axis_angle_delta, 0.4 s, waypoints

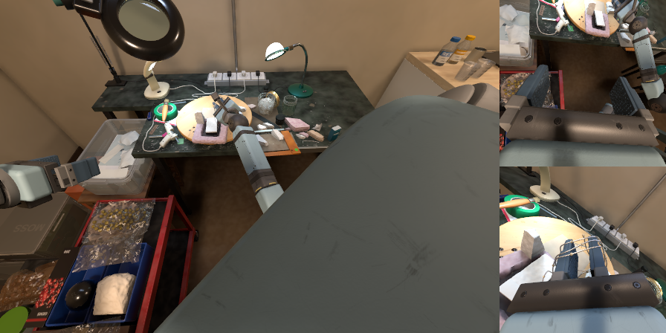R 697 -495 930, 96 -29 -4, -20 -77 60, 20. L 567 16 1088, 40 -75 -53, -83 -54 14, 94. Camera 118 -55 1407, 42 -45 -79, -74 -68 0

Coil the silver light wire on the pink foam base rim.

right position: 1.0 0.6 0.0; rotation: 0.01 0.04 1.00 17.1; gripper: 2.0
left position: 0.0 0.0 0.0
